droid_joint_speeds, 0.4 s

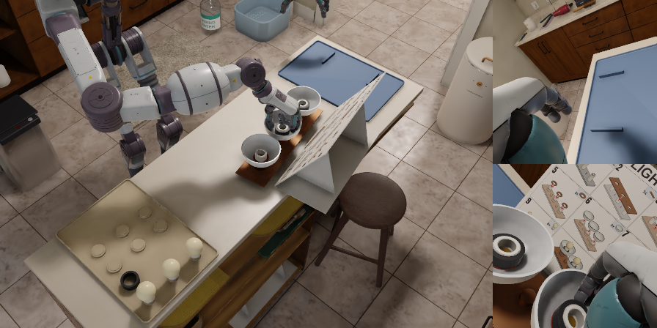R joints 97 13 -84 90 50 -66 44, 734 221 90, 0 -2 -100, 80 60 -1, 34, tips 21 20 153, 22 95 155, 9 53 88. L joints 119 119 -95 137 55 -77 66, 382 613 195, 0 0 -100, -71 -71 0, 119, tips 22 22 148, 30 -138 149, 6 -138 150. Torso joints 492. Camera 1557 -551 1267, -50 38 -78, 60 80 0

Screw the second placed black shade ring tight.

[0.02, 0.00, 0.07, -0.34, 1.09, 0.29, -1.93, 0.71, 0.000, 0.000, 0.000, 0.000, 0.000, 0.000, 0.000, 0.000, 0.005, 0.00, 0.00, 0.01, 0.00, 0.01, 0.00, 0.00, 0.00, 0.000, 0.000, 0.000, 0.000, 0.000, 0.000, 0.000, 0.000, 0.000, -0.002]
